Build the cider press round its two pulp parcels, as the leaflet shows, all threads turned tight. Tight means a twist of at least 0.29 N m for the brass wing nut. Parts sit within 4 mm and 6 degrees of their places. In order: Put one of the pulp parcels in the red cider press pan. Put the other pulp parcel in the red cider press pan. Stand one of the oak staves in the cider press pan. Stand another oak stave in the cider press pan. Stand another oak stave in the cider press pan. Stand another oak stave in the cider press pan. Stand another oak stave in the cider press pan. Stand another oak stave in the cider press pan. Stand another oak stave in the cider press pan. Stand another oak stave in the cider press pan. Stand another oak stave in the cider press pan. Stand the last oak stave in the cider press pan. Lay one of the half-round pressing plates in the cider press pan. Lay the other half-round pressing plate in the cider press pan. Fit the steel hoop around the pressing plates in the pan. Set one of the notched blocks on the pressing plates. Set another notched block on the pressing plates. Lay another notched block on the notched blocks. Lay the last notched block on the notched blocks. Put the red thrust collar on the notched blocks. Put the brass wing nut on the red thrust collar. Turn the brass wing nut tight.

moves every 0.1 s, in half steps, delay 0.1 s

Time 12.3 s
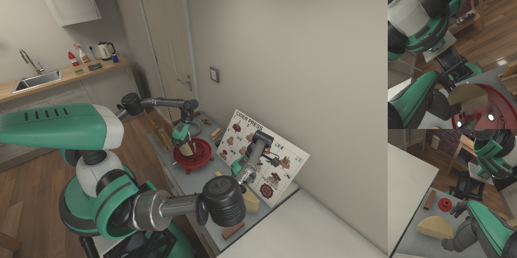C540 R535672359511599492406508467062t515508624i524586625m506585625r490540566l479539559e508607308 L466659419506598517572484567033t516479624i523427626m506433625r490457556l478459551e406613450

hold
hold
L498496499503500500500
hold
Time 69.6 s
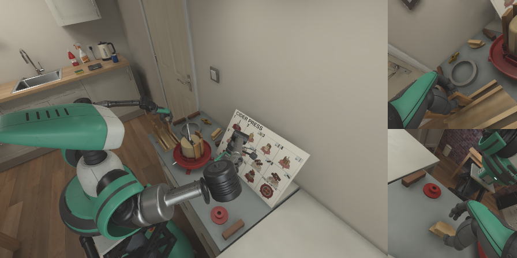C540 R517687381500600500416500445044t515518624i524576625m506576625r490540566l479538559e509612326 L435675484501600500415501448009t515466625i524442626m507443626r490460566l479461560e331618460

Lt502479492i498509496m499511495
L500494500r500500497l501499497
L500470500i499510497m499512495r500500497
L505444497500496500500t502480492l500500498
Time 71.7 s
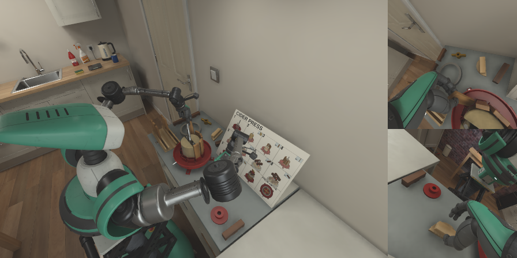C540 R517687381500600500416500445044t515518624i524576625m506576625r490540566l479538559e509612326 L474659458510595469493470405006t515463624i523442625m507443626r490457556l478458551e383598458

Lt500483494i499507498m499510495
hold
L498502499500504500500t500484494
L498504496503510500500
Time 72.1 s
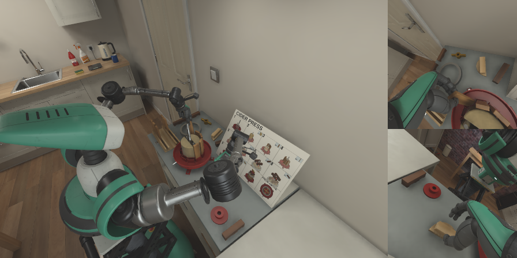C540 R517687381500600500416500445044t515518624i524576625m506576625r490540566l479538559e509612326 L474659458510595469493470405006t515463624i524442625m507443626r490457556l478458551e383598458

L497506492503514500500t500485495i499506498
L498508493502512501500m498509496
L498510496t500486495i499505498
L498510499
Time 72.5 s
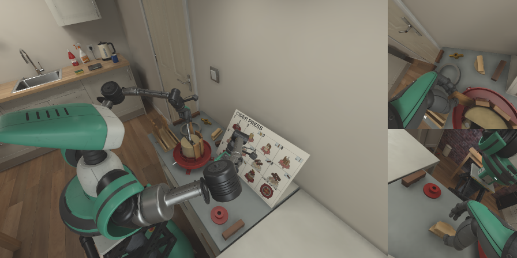C540 R517687381500600500416500445044t515518624i524576625m506576625r490540566l479538559e509612326 L473660457508595470486471405006t515464624i524442625m507443626r490457556l478458551e382599458

L496508505
L494504508
L492504509t500484494i499507497m500510495
L492502506503500500500t500483494
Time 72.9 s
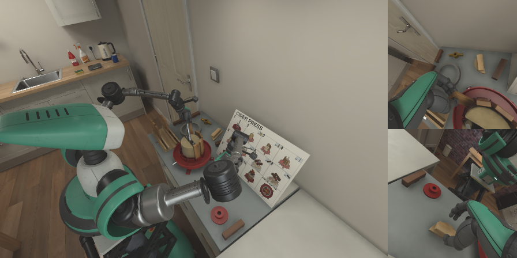C540 R517687381500600500416500445044t515518624i524576625m506576625r490540566l479538559e509612326 L473662458507595470486471405006t515464624i523442625m506443626r490457556l478458551e382600459

L496498499507500501500
L502494491509500502500t501482493
L505494485510502503500t501481493i499508498m499511495
L505496485512502505500
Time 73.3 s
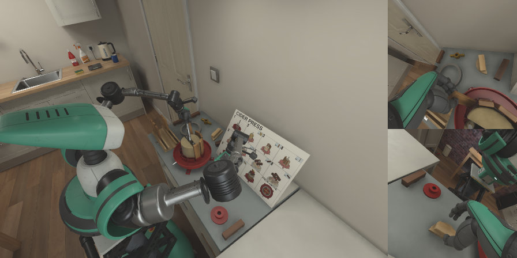C540 R517687381500600500416500445044t515518624i524576625m506576625r490540566l479538559e509612326 L472662458507596472486474405006t515463624i523442625m506443626r490457556l478458551e381599459

L503498487513502503500i499508497m499511494
L503498487513500503500
L505500485512500502500t500484494i499507497
L505500485510500503500
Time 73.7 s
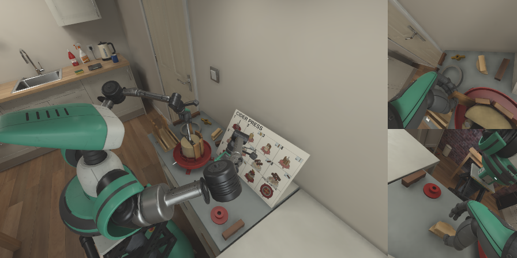C540 R517687381500600500416500445044t515518624i524576625m506576625r490540566l479538559e509612326 L473661456504598481485482403006t515463624i524442625m506443625r490457556l478458551e385597457

L505500485510500503500t500482494m500511495
L503500487510500503500t501481493e516484485
L503502487510502503500e519486484
L505502485510502503500
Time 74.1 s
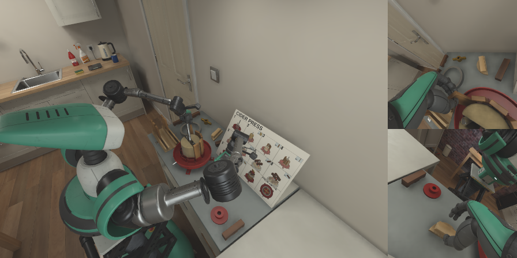C540 R517687381500600500416500445044t515518624i524576625m506576625r490540566l479538559e509612326 L473661454502599487486488402006t515464624i524442625m506443625r490457556l478458551e388595454

L505500485512500502500t500483494
L505504488509500502500
L506506490507500504500t500484494i498506498
L505508491505500504500
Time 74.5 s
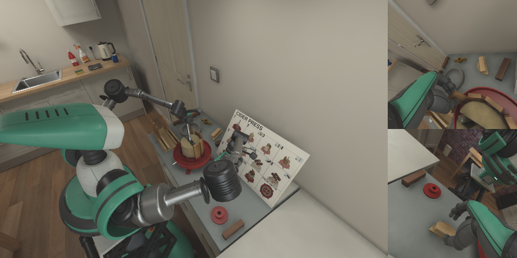C540 R517687381500600500416500445044t515518624i524576625m506576625r490540566l479538559e509611326 L474662451500600494486494401006t515463624i524442625m507443626r490457556l478458551e391594452

L505506491505500504500m499510494
L504508493m499510495
L503510497
L501512498t501482494i499507498m499511495
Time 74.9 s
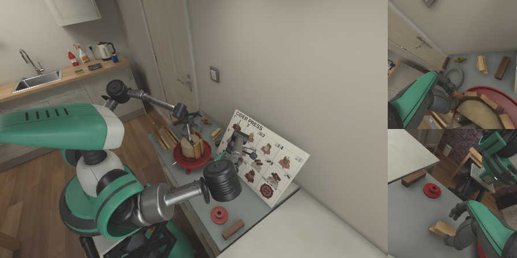C540 R517687381500600500416500445044t515518624i524576625m506576625r490540566l479538559e509611326 L475664449497600498485498401006t515463624i523442625m507443625r490457556l478458551e395594450

L500512500t501482493
L498510499
L498506499t500483494
Lt500484494
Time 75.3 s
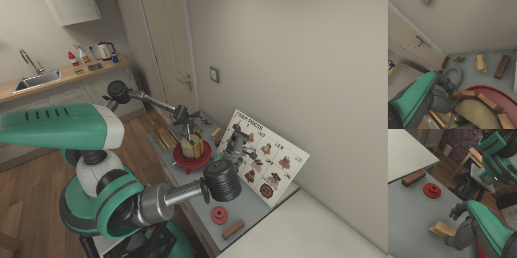C540 R517687381500600500416500445044t515518624i524576625m506576625r490540566l479538559e509611326 L475666449497600498485497401006t515463624i523442625m507443626r490457556l478458551e395595450

Lt500485495i499506498
Lm499510495
hold
Lt500492498i500503499m499505498
L500500500t500499500i500499500m500500501
Lt500501500m500499500
